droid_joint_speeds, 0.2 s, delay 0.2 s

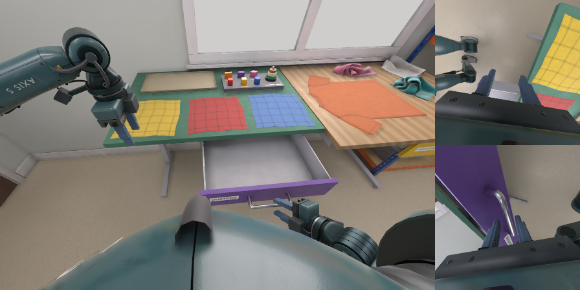R joints -50 42 -2 134 -157 27 -69, 284 -224 715, 68 37 -63, -68 0 -73, 32. L joints 85 45 -75 105 -91 102 148, 451 196 928, 0 1 -100, 100 -1 0, 51. Torso joints 319. Base. Head -6 49. Camera 107 -8 1245, 66 -7 -75, -10 -100 0

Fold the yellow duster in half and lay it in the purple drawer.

[0.63, 0.47, 0.09, 0.18, 0.76, 1.09, 0.48, 0.68, -0.02, -0.20, -0.05, -0.25, -0.08, -0.05, -0.05, 0.54, 0.003, 0.000, 0.000, 0.00, 0.00, 0.00]
